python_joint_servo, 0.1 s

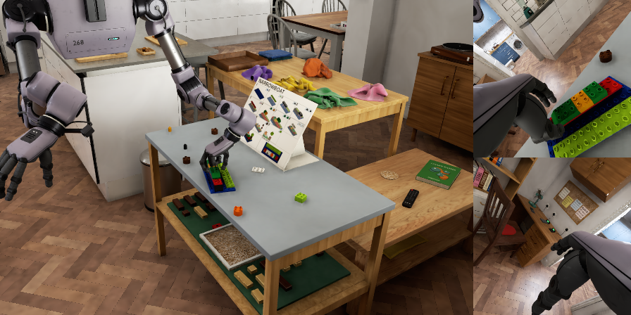R joints 42 5 84 139 93 -141, 663 -347 341, 6 -28 -96, 52 -81 27, 96, tips 15 -12 123, 26 105 124, 5 106 125, -16 106 122, -40 102 103. L joints 5 20 91 56 -106 -102, 365 306 71, 0 0 -100, 34 94 0, 44, tips 15 -18 124, 23 -77 126, 5 -77 125, -11 -41 60, -27 -38 55. Torso joints 614. Base. Camera 1638 -391 869, -75 47 -46, 52 85 1
right.servo_j([0.726, 0.088, 1.469, 2.429, 1.627, -2.462])
right.gripper.move(0.096)
right.move_thumb(0.015, -0.012, 0.123)
right.move_index(0.026, 0.105, 0.124)
right.move_middle(0.005, 0.106, 0.125)
right.move_ring(-0.016, 0.106, 0.122)
right.move_little(-0.040, 0.102, 0.103)
left.servo_j([0.091, 0.345, 1.590, 0.977, -1.858, -1.777])
left.gripper.move(0.044)
left.move_thumb(0.015, -0.018, 0.124)
left.move_index(0.023, -0.077, 0.126)
left.move_middle(0.005, -0.077, 0.125)
left.move_ring(-0.011, -0.041, 0.060)
left.move_little(-0.027, -0.038, 0.055)
torso.move(0.614)
base.move(0.000, 0.000, 0.000)

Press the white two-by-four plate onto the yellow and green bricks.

left.servo_j([0.091, 0.350, 1.603, 0.987, -1.865, -1.765])
left.gripper.move(0.046)
left.move_thumb(0.015, -0.016, 0.125)
left.move_index(0.024, -0.077, 0.126)
left.move_middle(0.005, -0.078, 0.126)
left.move_ring(-0.012, -0.040, 0.065)
left.move_little(-0.027, -0.038, 0.058)
